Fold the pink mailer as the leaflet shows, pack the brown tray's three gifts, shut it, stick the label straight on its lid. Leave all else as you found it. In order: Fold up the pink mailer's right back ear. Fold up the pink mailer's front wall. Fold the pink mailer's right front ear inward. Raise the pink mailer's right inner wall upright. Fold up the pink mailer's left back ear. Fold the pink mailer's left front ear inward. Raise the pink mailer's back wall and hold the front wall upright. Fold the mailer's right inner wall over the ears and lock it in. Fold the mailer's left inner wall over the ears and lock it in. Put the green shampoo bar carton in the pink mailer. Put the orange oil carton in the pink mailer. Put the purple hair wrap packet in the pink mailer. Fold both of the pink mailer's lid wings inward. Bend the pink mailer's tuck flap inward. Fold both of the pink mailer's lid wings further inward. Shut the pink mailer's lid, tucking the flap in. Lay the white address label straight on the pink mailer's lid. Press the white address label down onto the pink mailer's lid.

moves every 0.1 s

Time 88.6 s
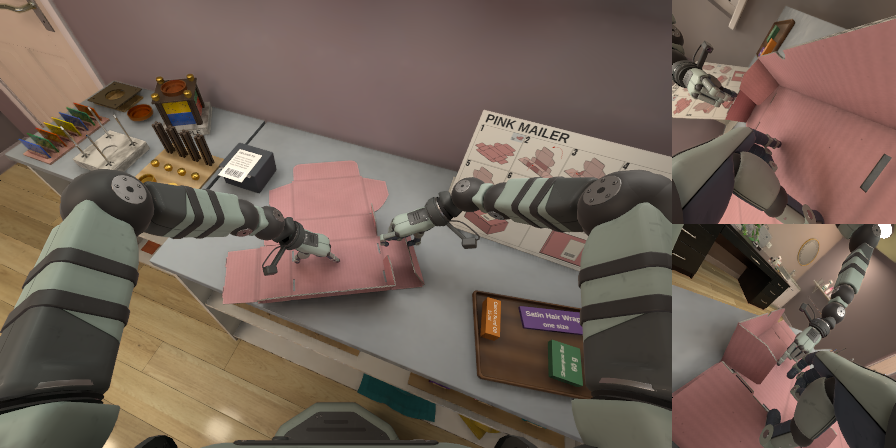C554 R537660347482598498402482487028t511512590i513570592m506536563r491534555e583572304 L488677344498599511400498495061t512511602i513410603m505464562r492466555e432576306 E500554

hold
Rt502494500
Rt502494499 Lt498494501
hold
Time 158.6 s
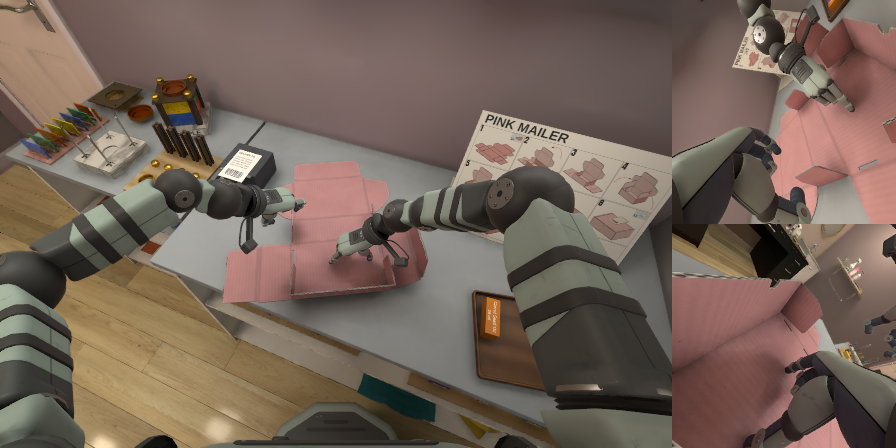C554 R509675346498600509401499488060t513489602i513586604m505537562r491534555e559576309 L470648358495597525413508452032t513491591i513430591m505463562r492466555e402593289 E500554

L498500513492515505500e522491519
L498500514492515504500e526488521
L499500514492516504500
L499500513492515504500
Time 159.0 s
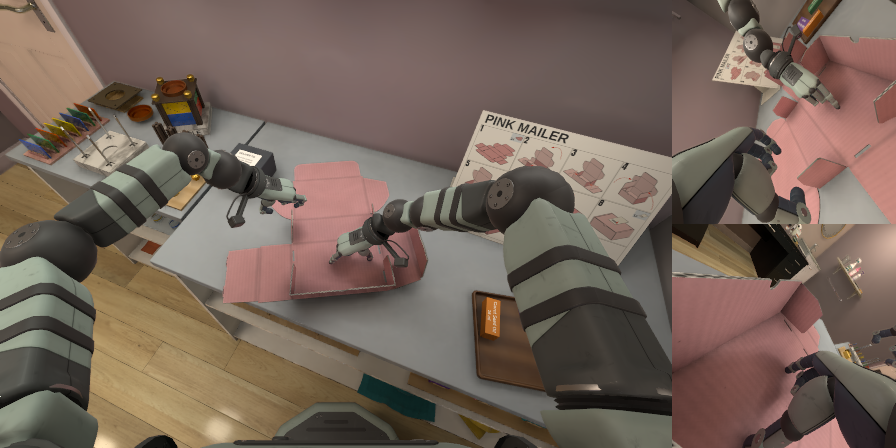C554 R509675346498600509401499488060t513489602i513586604m505537562r491534555e559576309 L469648363493599515404497473032t513491591i513430591m505463562r492466555e413587298 E500554

L499500511493513504500
L499500509494510503500
L499500507496506502500
Rt503505501 L499500504499503501500
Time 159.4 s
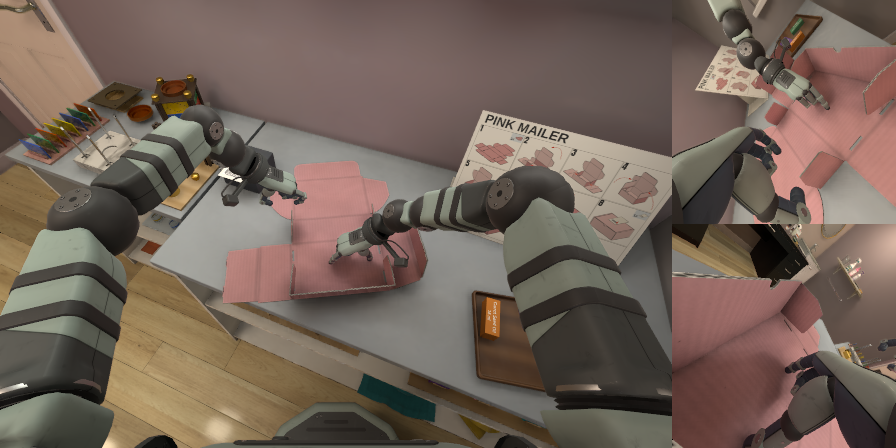C554 R509675346498600509401499488060t513489602i513586604m505537562r491534555e559576309 L468648366491599508401492489032t513491591i513430591m505463562r492466555e427581305 E500554

hold
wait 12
Ri501487503
hold
hold
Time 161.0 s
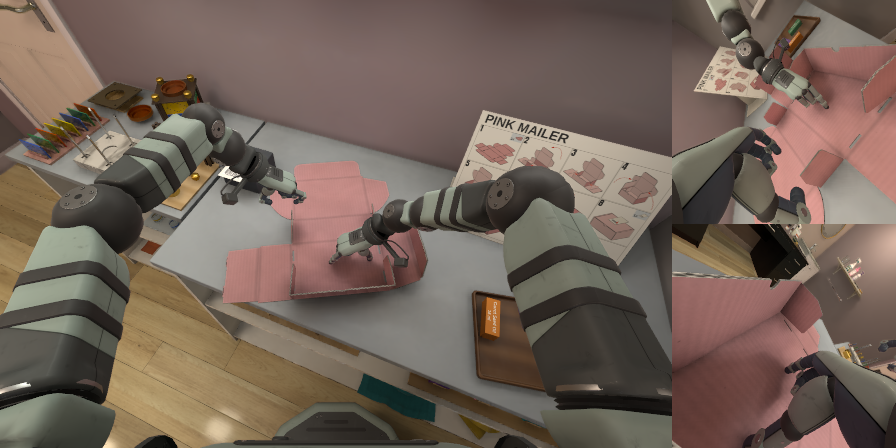C554 R509675346498600509401499488060t513489602i513586605m505537562r491534555e559576309 L468648366491599508401492490032t513491591i513430591m505463562r492466555e427581305 E500554

hold
hold
Ri500488502
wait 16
Lt500501502i500499503m500501502
Lt502505508i500493509m500499514r500502508
Lt501511512i502486512m499483533r499494530
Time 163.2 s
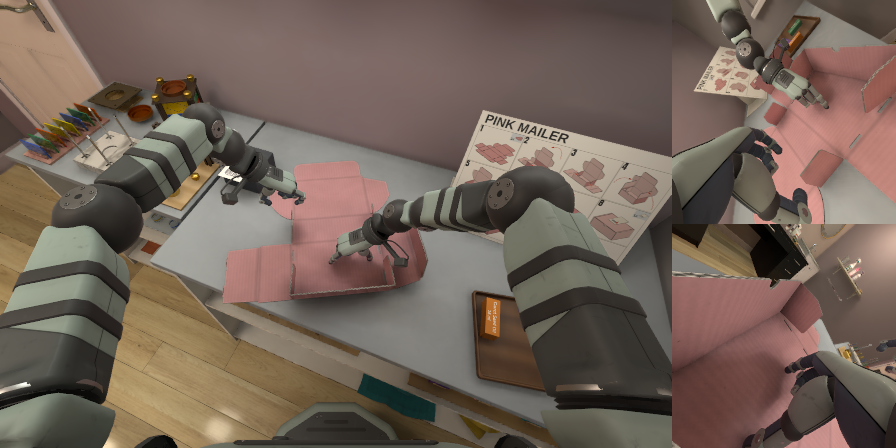C554 R509675346498600509401499488060t513489602i513586605m505537562r491534555e559576309 L468648366491599508401492490037t514494596i513425598m505464571r492468560e427581305 E500554

Lt500517510i503484509m498462539r498473544
Lt500514505i505489504m499454529r498449538
Lt500509501m500462511r499453519
Lt499504500i502499500m500479501
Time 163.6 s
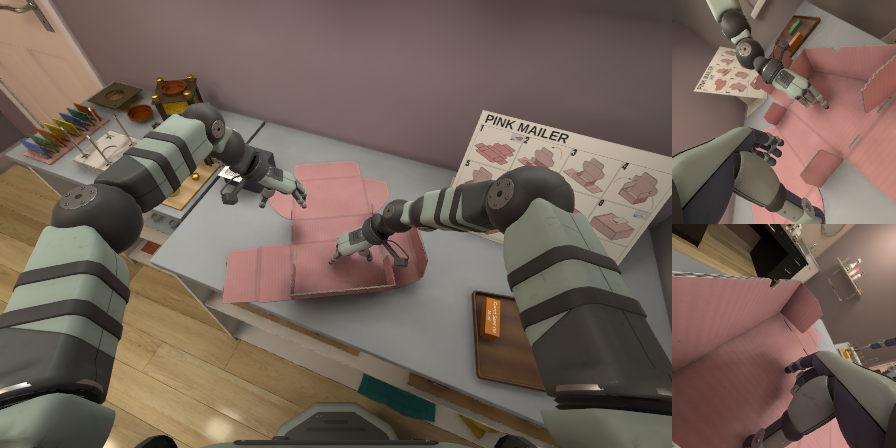C554 R509675346498600509401499488060t513489602i513586605m505537562r491534555e559576309 L468648366491599508401492490081t514510603i518411604m503417606r490421604e427581305 E500554

Lm500490499r500485498
hold
hold
hold
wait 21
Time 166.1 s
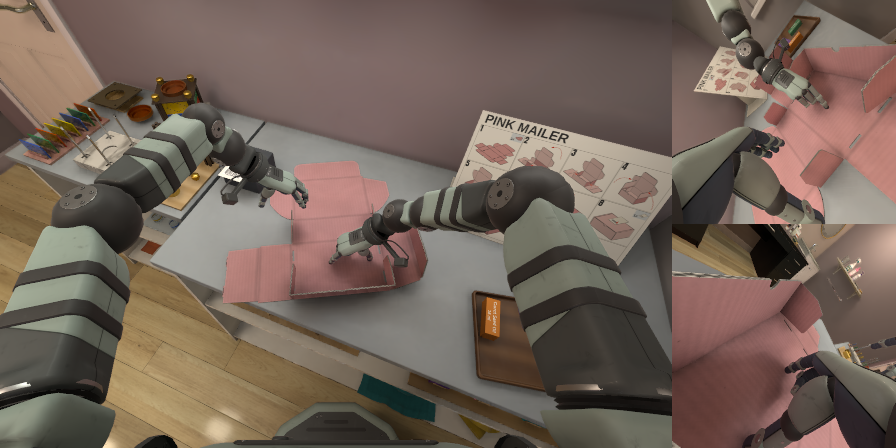C554 R509675346498600509401499488060t513489602i513586605m505537562r491534555e559576309 L468648366491599508401492490081t512511603i518412605m503410605r490410602e427581305 E500554

L501504502498500498500t500491502i500503501m500504500r500503500
L501507503498500496500t500488502i500507501m500507500r500507500
L502511504498500495500t500486501i500510501m500510500r500510500
Ri499488502 L502516504497500495500t500488500i500509500m500511500r500511500
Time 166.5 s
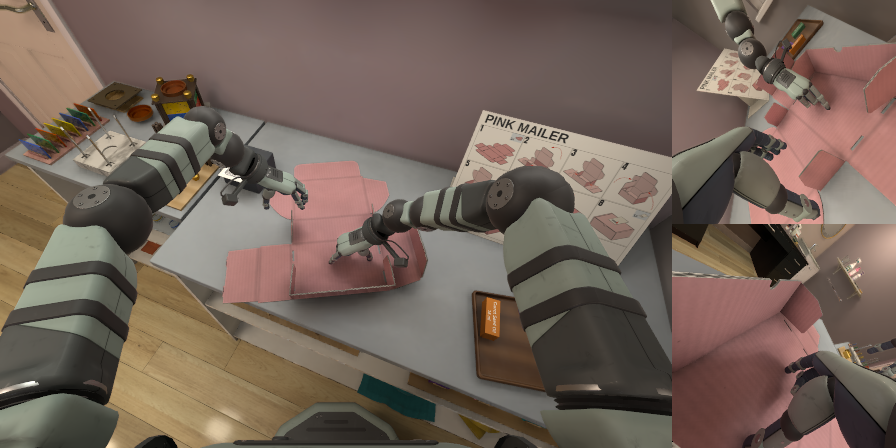C554 R509675346498600509401499488060t513489602i513586605m505537562r491534555e559576309 L469650367495600506401496490069t513500605i517419607m503417605r490417602e431582306 E500554

L502517504498500496500t500490500m500511500r500511500e517506503
L501517503499500498500t500490500i500505499m500511500r500511500e508506501
L500516501t500490500i500507499m500511500r500511500
L500515501t500489500i500510500m500511500r500511500
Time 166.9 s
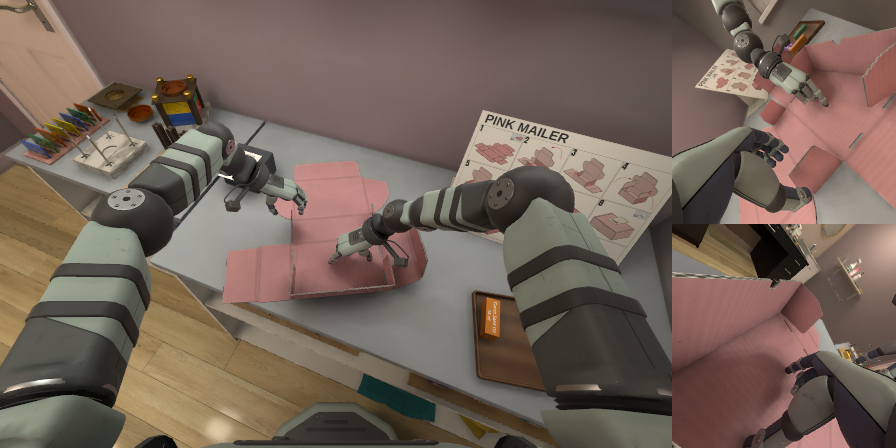C554 R509675346498600509401499488060t513489602i512586604m505537562r491534555e559576309 L469657368499600503400500490046t513488605i517428606m503430606r490431602e436585307 E500554

L500514501t500490500i500510500m500512500r500511500
Ri501488503 L500512500t500497500i500511500m500505500r500505500e501506499
L500508500t500497500i500505500m500505500r500505500
L500505500t500498500i500506500m500504500r500503500
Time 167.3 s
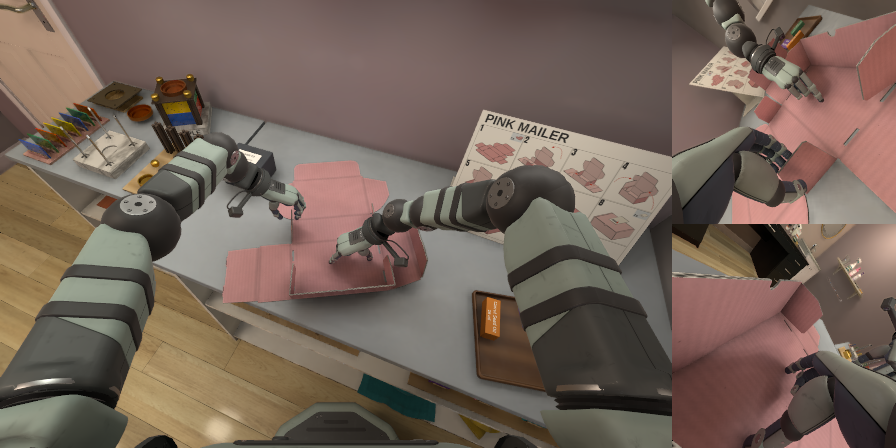C554 R509675346498600509401499488060t513489602i513586605m505537562r491534555e559575309 L469662368499600503400500490028t513480605i517440606m503440606r490440602e437587306 E500554

L500503501t500497499i500502499m500502499
Lt501491498i500506499m500504499
Ri500488502 L501501500t500499500i500501500m500501500
Lt500495499i500503500m500502500
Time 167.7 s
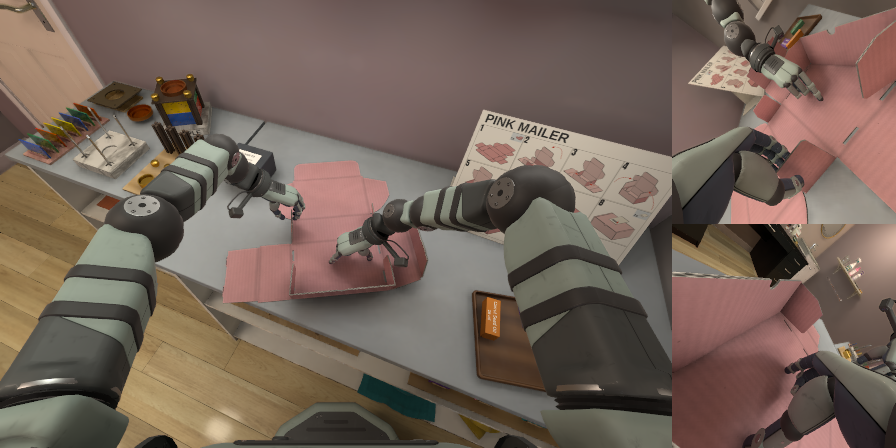C554 R509675346498600509401499488060t513489602i513586605m505537562r491534555e559575309 L469662368499600503401500490018t513474604i517444605m503444605r490443602e438587306 E500554

Lt500504501i500499501m500499501
Lm500499500
Li500499500
Lt500502500
Lt500497500i500504500m500503500r500503500
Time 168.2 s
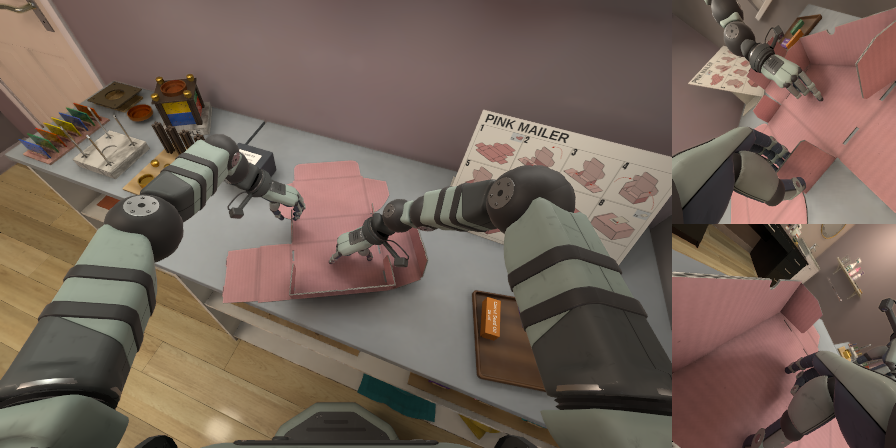C554 R509675346498600509401499488060t513489602i513586605m505537562r491534555e559576309 L469662368499600503401500490022t513478605i517443605m503443605r490443602e437587306 E500554

Lt500495500i500505500m500505500r500505500
Li500505500r500505500
Lt500495500i500506500m500505500r500505500
Lt500495500i500506500m500505500r500505500
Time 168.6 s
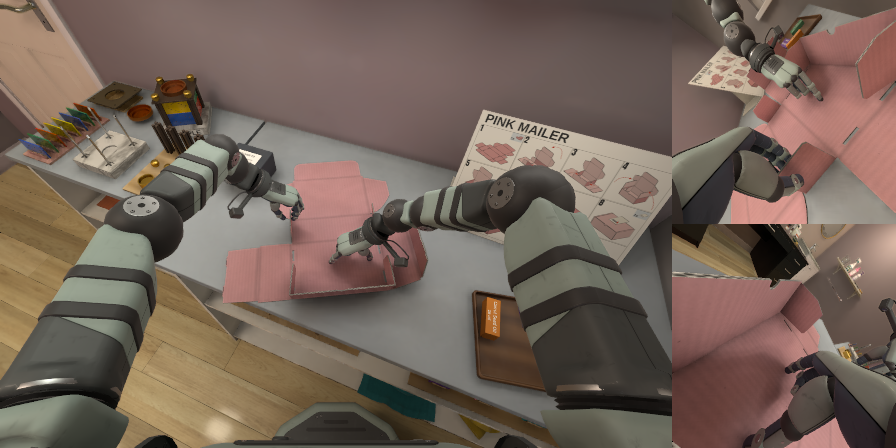C554 R509675346498600509401499488060t513489602i513586605m505537562r491534555e559576309 L469662368499600503401500490012t513473605i517449606m503448605r490448602e437587306 E500554

Li500506500m500505500r500505500
Lt500495500i500506500m500505500r500505500
Lt499495500i500506500m500505500r500505500
Lt499495500m500505500r500505500
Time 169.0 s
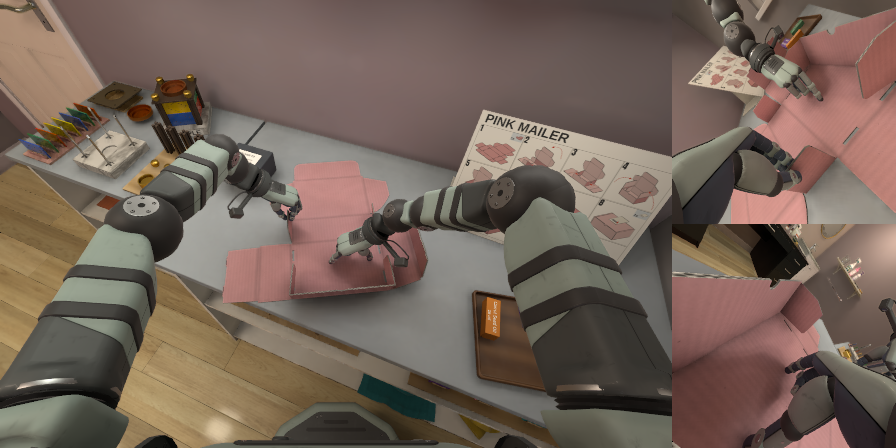C554 R509675346498600509401499488060t513489602i513586605m505537562r491534555e559576309 L469662368499600503401500490001t513468605i518455606m503454605r490454602e437587306 E500554

Lt500497498m500500499r500507500
Lt501491497i500505498m500500499
Lt502486494i499507497m500501498r500502499
Lt502485494m500502499r500503498
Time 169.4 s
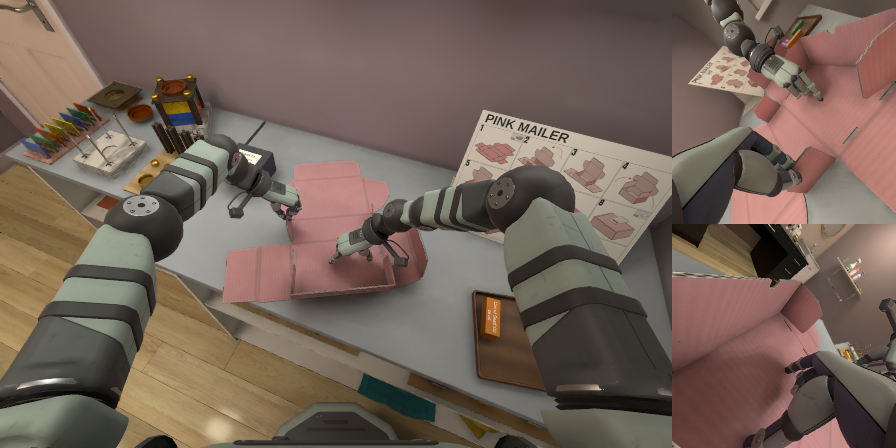C554 R509675346498600509401499488060t513489602i513586605m505537562r491534555e559576309 L469662368499600503401500490000t513469605i517458605m503456604r489458603e437587306 E500554

Lt501483494i499506498m500504499
Ri501488503 L500502498t501485495r500502499
L501501494502500500500m500502500
L501497489505500500500r501502499
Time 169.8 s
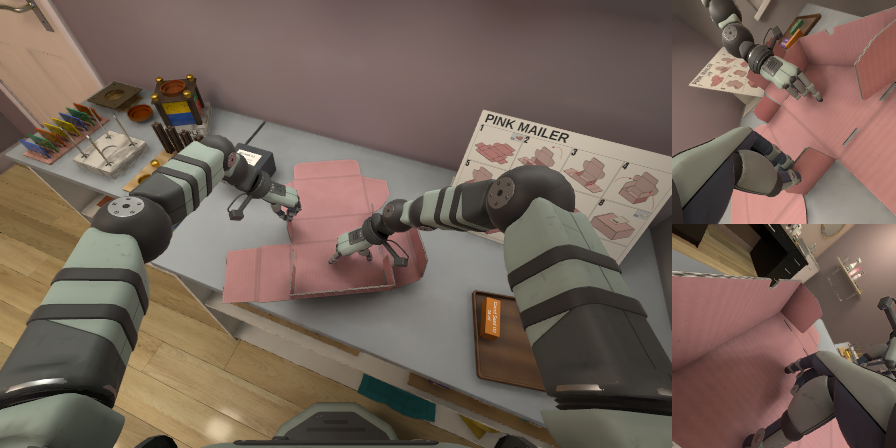C554 R508675346498600509401499488060t513489602i513586605m505537562r491534555e559575309 L470662367499600506401500490000t512468605i517458605m503457605r489458603e434587306 E500554

L501495483508500501500
Ri500488502 L502494478510500501500
L503496474511500501500
L503499472512500501500t504484495m500502499r500501499
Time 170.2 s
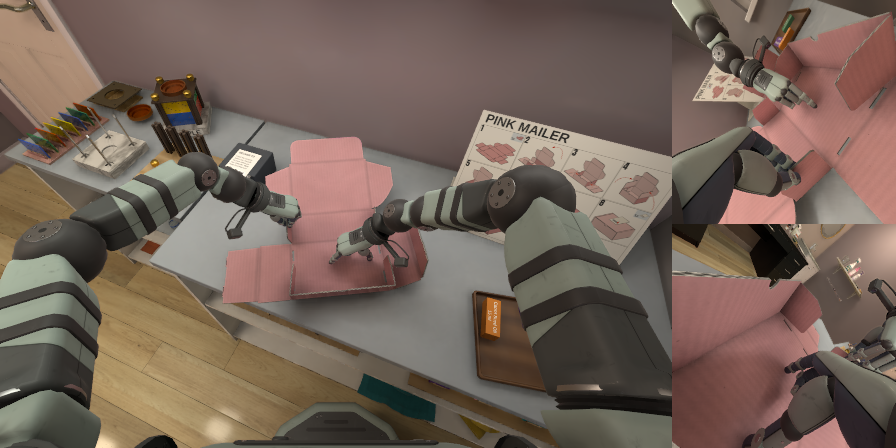C554 R509675346498600509401499488060t513489602i513586605m505537562r491534555e559575309 L471659359497597523400500490000t511469605i517458605m503457605r489458602e413589297 E500554

L503503472512500501500
L503507472511500501500
L503511472511500501500
L504515473511500501500t505484494r501500500
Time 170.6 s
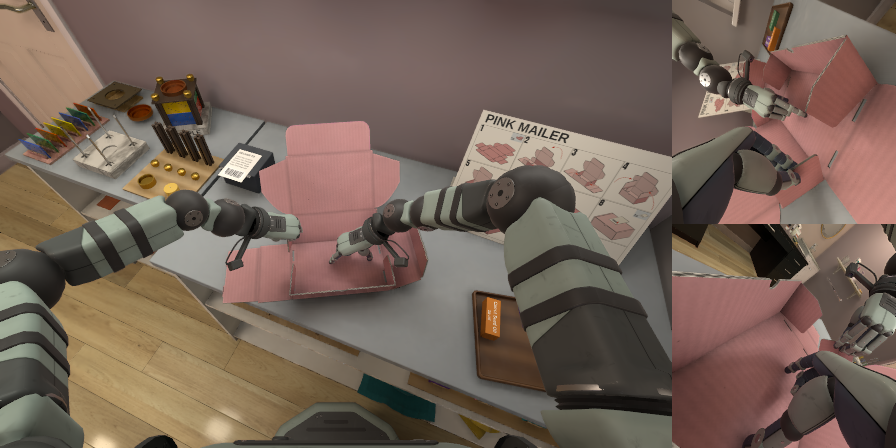C554 R509675346498600509401499488060t513489602i513586605m505537562r491534555e559576309 L472661349496591541401500490000t510469605i517458605m503457604r489458602e401593288 E500554

L505517477509500501500
L505518481507500501500
L504516486504500501500
L502512491t507484494r499500500
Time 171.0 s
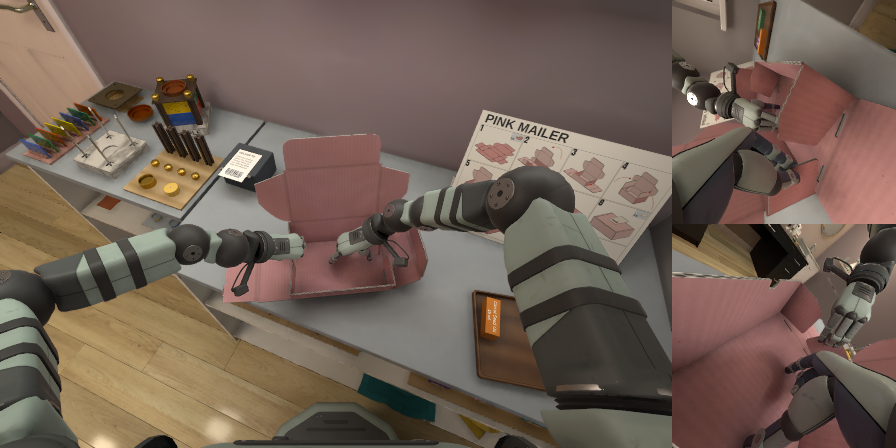C554 R509675346498600509401499488060t513489602i513586605m505537562r491534555e559576310 L474665343495586550401500490000t511468605i517457606m503457604r490457602e398597284 E500554

L501508496
hold
hold
hold
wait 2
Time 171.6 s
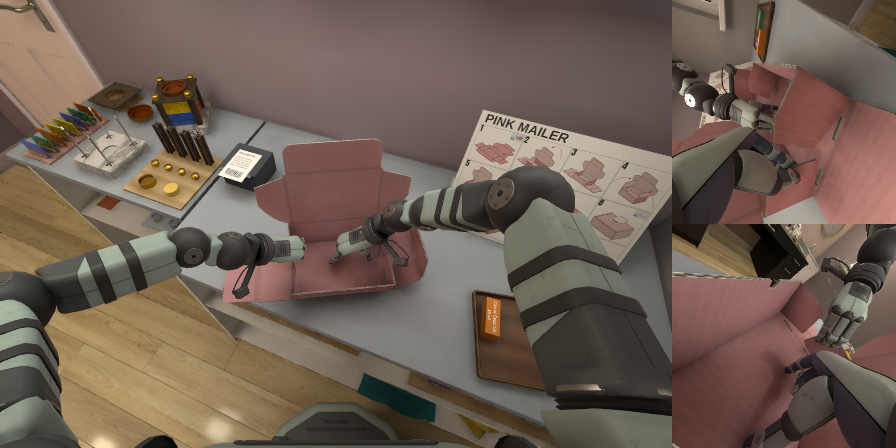C554 R509675346498600509401499488060t513489602i513586605m505537562r491534555e559576310 L474666343495586550401500490000t512467605i517457606m503457604r489457602e397598283 E500554

hold
L500505499
hold
L500506499
hold
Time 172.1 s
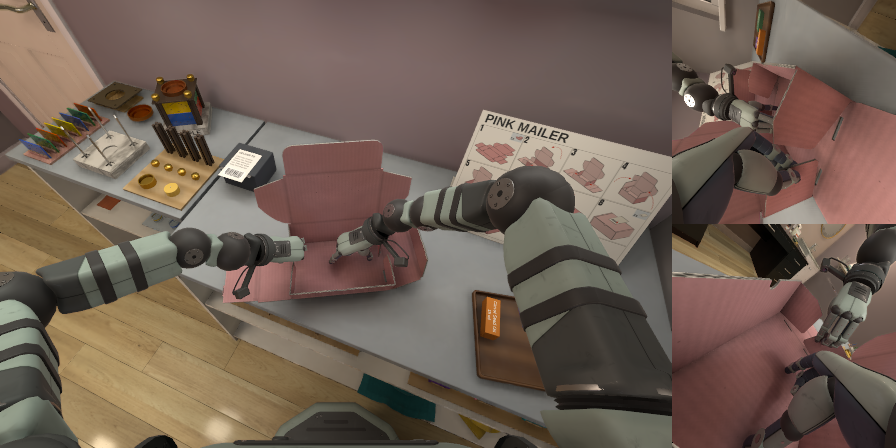C554 R509675346498600509401499488060t513489602i513586605m505537562r491534555e559576310 L474666343495586550401500490000t512467605i517456606m503457604r489457602e398598283 E500554

Lt507485494i500509497m501503499r501500500
L499506500
hold
hold
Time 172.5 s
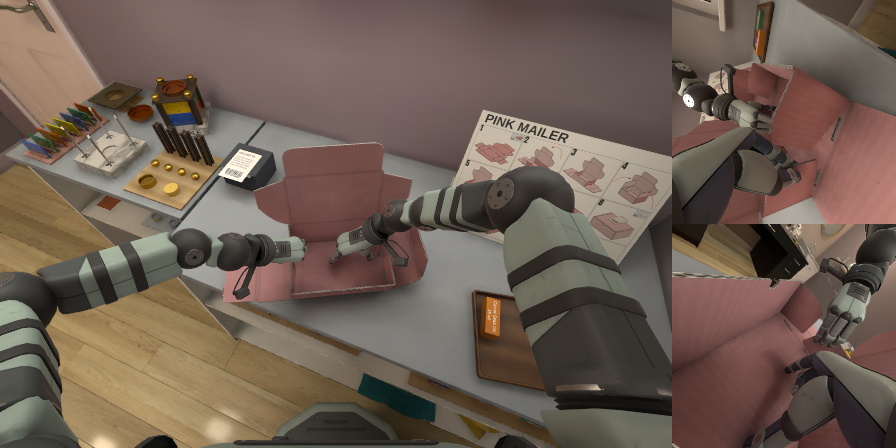C554 R509675346498600509401499488060t513489602i513586605m505537562r491534555e559576310 L474667343495586550401500490000t513467605i518457606m504457604r490457602e398598284 E500554

hold
L500505500
L500506500
hold
R501500500499500499500
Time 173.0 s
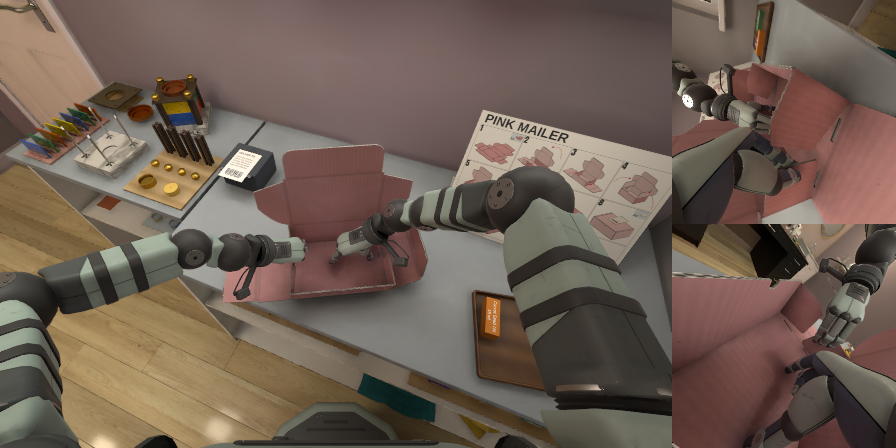C554 R509675346498600509401499488060t513489602i512586605m505537562r491534555e559576310 L474667343495586550401500490000t513467604i518456606m504457604r490457602e398598284 E500554

R502500498499501499500
R503494498500502499500t501502501i501490502 L498505500
R504480496t498498501
R503465495501501499500i500502500
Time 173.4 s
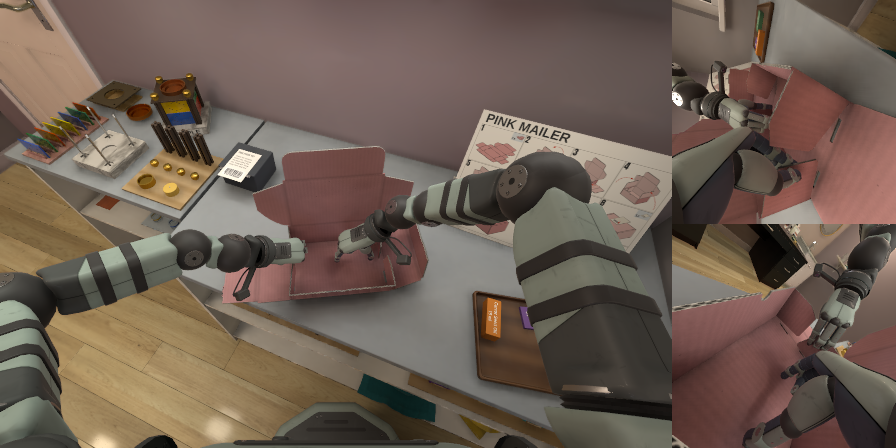C555 R510669344499600508401500490051t514492604i513574607m505537562r491534555e560570308 L474667341495587550400500490000t514467604i518456606m504457604r490457602e397598282 E500554

R505460491502501499500t498498500i500511498
R508462482504502500500i500512498
R511465471505502500500i500509498
R511473461505502500500
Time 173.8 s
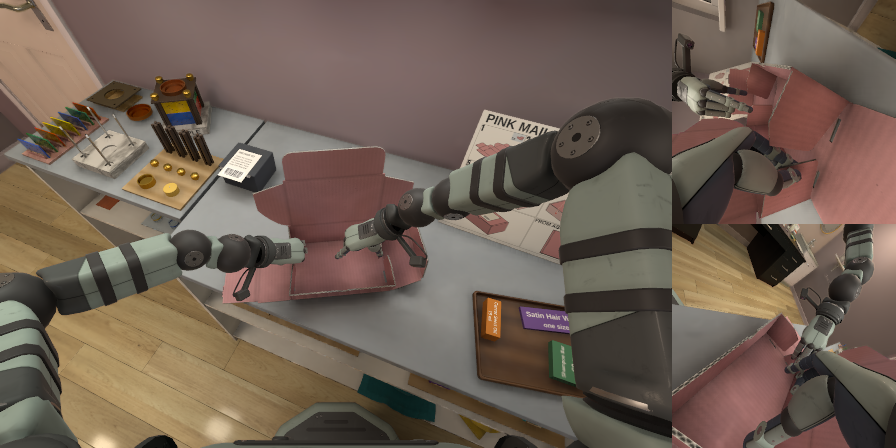C555 R514653335500599515400501493059t513491604i513587605m505537562r491534555e564551304 L474667341495587550400500490000t514467604i518456606m504457604r490457602e397598282 E500554

R509485453503501500500 L499505500
R507497450e511487492
R506506452e511496496
R504513462 L498505500
